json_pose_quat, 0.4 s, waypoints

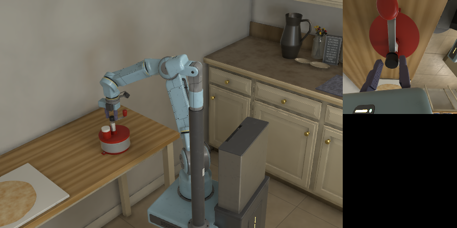R 545 -53 180, 1 0 -100, -99 -11 -1, 38. Base. Camera -697 1260 1222, 49 -71 -50, -84 -54 -5
{"arm": {"position": [0.545, -0.053, 0.180], "rotation": [0.003, -0.744, 0.668, -0.003], "gripper": 0.038}, "base": [0.000, 0.000, 0.000]}

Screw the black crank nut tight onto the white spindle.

{"arm": {"position": [0.550, -0.060, 0.180], "rotation": [0.002, -0.875, 0.484, -0.003]}}
